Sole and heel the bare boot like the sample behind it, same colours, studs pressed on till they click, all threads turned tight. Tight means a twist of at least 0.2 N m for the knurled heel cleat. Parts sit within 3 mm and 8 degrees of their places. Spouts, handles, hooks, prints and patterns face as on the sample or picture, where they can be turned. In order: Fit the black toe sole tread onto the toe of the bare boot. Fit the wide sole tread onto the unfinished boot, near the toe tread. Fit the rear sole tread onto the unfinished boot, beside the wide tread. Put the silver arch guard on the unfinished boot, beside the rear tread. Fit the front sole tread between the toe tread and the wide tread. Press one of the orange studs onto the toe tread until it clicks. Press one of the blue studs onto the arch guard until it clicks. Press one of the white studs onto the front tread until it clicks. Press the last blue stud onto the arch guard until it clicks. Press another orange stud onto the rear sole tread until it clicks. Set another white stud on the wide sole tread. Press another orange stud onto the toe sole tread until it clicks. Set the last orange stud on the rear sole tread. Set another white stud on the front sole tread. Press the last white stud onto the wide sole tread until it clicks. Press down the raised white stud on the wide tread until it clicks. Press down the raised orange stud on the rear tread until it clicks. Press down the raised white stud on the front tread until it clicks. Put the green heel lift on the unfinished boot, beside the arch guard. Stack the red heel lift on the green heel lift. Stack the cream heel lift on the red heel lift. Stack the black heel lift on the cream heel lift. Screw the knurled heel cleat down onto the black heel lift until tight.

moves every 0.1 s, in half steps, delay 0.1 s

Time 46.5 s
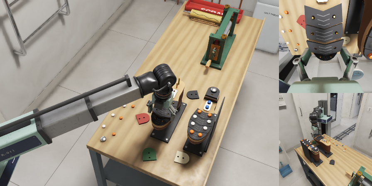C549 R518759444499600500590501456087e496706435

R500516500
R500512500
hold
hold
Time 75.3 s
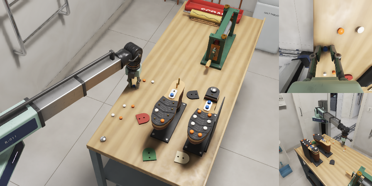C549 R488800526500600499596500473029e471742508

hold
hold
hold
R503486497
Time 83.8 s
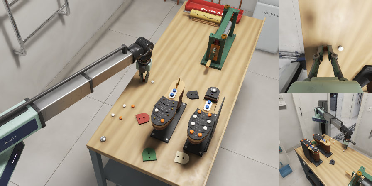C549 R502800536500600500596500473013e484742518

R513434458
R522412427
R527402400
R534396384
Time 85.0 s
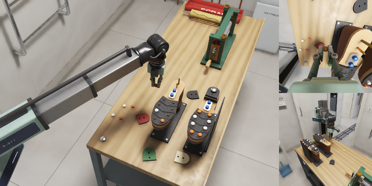C549 R516757485500600501596500474013e495704471

R540454375
R534482402
R525502436
R515512467
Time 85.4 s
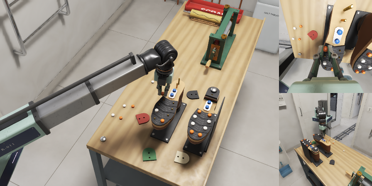C549 R522752469500600501596500474013e499699458

hold
R502506496
hold
hold
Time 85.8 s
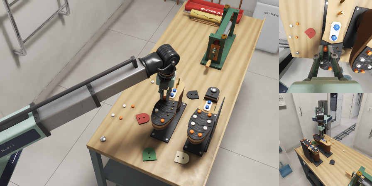C549 R523753466500600501596500474013e501701454

hold
R499504501
R499508501
R499514501497500500500
R499520501
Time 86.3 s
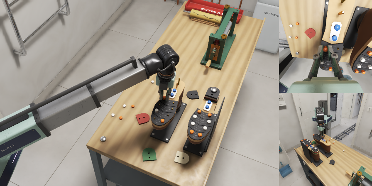C549 R523754466500600501596500474013e501701454

R499526501
R500530500500500500500
R500526500
R500524500
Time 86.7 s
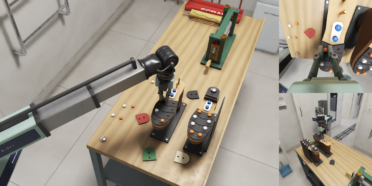C549 R522756466501600500596499474013e500703455

R500512500
R501502501
R501498501
hold
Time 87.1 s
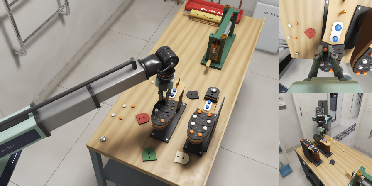C549 R522756466500600500596500474013e500703455

hold
hold
R500498500500500500515
hold
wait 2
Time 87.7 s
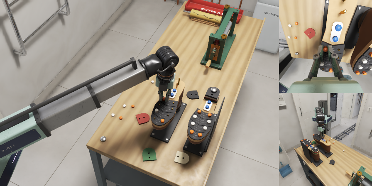C549 R522756466500600500596500474016e500703455

hold
hold
R500494500
R500484500
R498472507
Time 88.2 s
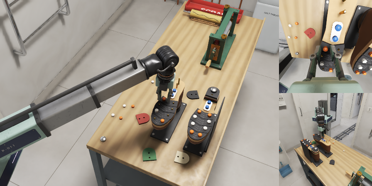C549 R522755466500600500596500474029e500702455

R495464518
R492470541
R486488567
R481516594
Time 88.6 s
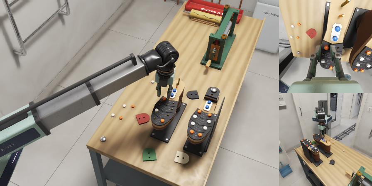C549 R522750469500600500596500474029e500698459

R478546620
R477566631
R478580638
R480586637
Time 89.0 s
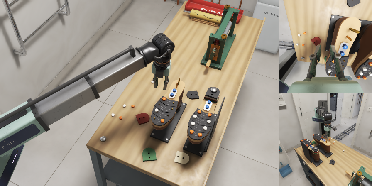C549 R519757488500600500596500474029e497705477

R481590635
R483594634
R483596634503502500500
R484598630
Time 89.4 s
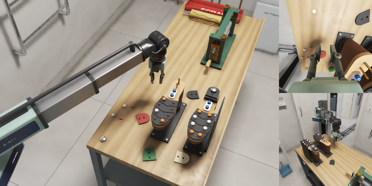C549 R516770507500600499596500474029e496715492

R486598625
R488594607
R490586580
R494564549
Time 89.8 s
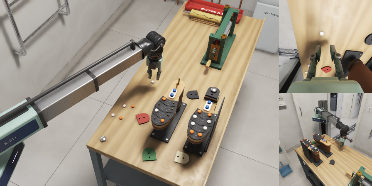C549 R514787529500600500596500473029e495732513

R498538524
R498516510
hold
hold
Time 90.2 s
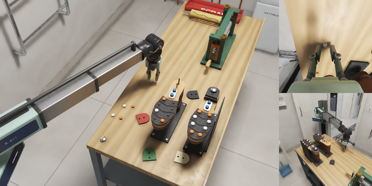C549 R513794533500600500596500473029e495736516

hold
R499518499
R499536499
R499542499
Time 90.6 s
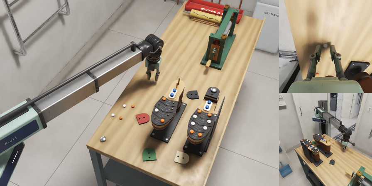C549 R513795533500600501596500473029e495736516

R499536499497500500500
R499522499
R500510500
hold
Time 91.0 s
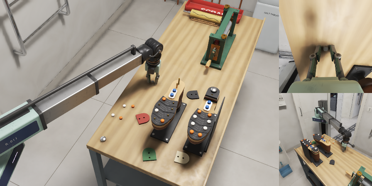C549 R513800533500600499596500473029e494742516

hold
R500500500500500500471
hold
hold
hold
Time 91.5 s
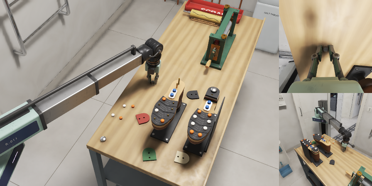C549 R513800533500600499596500473014e495742516

hold
hold
R501496499
R503474492
R503448480
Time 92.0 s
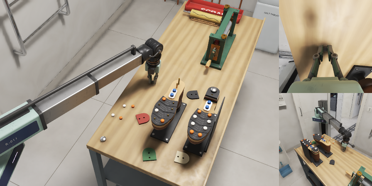C549 R513800533500600499596500473013e495741516

R507416452
R511398427
R516388403
R518386387
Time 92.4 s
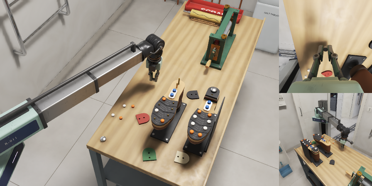C549 R514787525500600500596500473013e495732511

R520390380
R520394375
R521396373
R524402371
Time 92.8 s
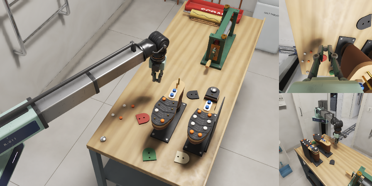C549 R518767504500600500596500473013e498713489

R526408366
R527416362
R533428357
R538442353
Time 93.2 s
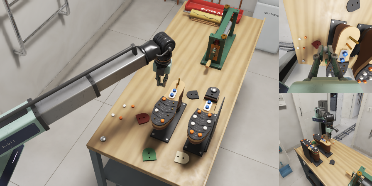C549 R521755485500600500596500473013e500703475

R545466352500498500500
R546488356
R541512380
R531526411
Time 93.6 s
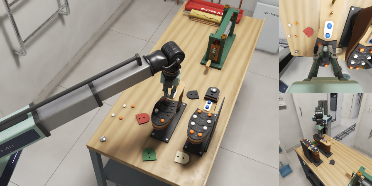C549 R528749461500600500596500473013e505697453

R519528447
R509522475
R503512492
hold
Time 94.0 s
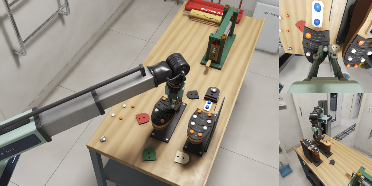C549 R531753452500600500596500474013e508701443

hold
hold
R496500501
R494502503
hold
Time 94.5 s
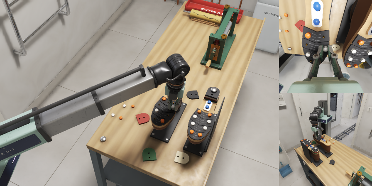C549 R531754452500600500596500474013e508701443

R497506500
R499512499
R499518499
R500526500
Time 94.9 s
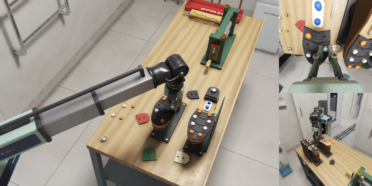C549 R530755452500600500596500474013e507702443

R500528500
R500528500
R500526500499500501500
R500514500
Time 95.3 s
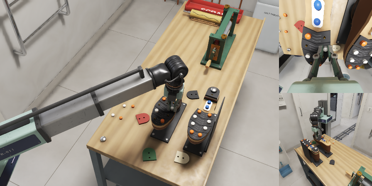C549 R530756452501600500596499474013e508703443

R500502500
R500500500
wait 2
R500500500500500500515
hold
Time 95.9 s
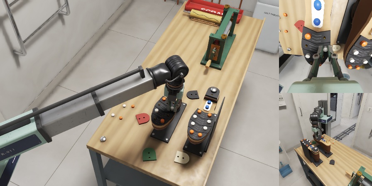C549 R530756452500600499596500474013e507703443

hold
hold
R500498500
R500488500
